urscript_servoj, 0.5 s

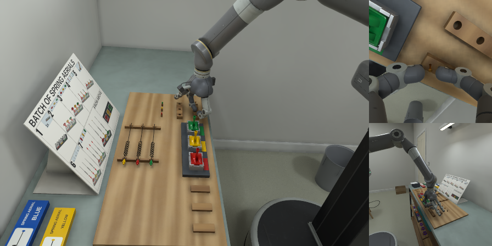R joints 9 66 -24 84 26 45 3, 610 -268 41, 0 0 -100, 41 -91 0, 14, tips 0 -20 158, 30 125 157, 0 17 160, -30 123 159. Torso joints 916. Base. Camera 795 675 708, -12 -79 -60, -99 8 8
servoj([0.1624, 1.1516, -0.4248, 1.4643, 0.4489, 0.7769, 0.0608])
rq_move(231)
set_thumb([0.000, -0.020, 0.158])
set_index([0.030, 0.125, 0.157])
set_middle([0.000, 0.017, 0.160])
set_ring([-0.030, 0.123, 0.159])
set_torso([0.916])
set_base([0.000, 0.000, 0.0000])

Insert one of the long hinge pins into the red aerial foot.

servoj([0.1623, 1.1513, -0.4241, 1.4653, 0.4500, 0.7747, 0.0603])
rq_move(248)
set_thumb([0.000, -0.015, 0.158])
set_middle([0.000, 0.012, 0.160])
set_ring([-0.030, 0.125, 0.157])
set_base([0.000, 0.000, 0.0003])
